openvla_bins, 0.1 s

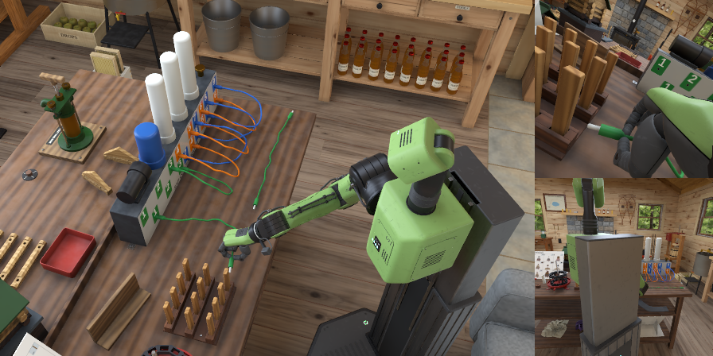R -115 258 1723, -18 72 67, -96 -28 4, 0, tips 18 37 106, 19 53 107, 6 45 63, -10 43 56. Base. Camera 2345, 0 -65 -76

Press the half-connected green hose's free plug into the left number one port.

128 120 125 134 124 127 1 128 128 128 128 128 128 128 128 128 128 128 128 128 128 128
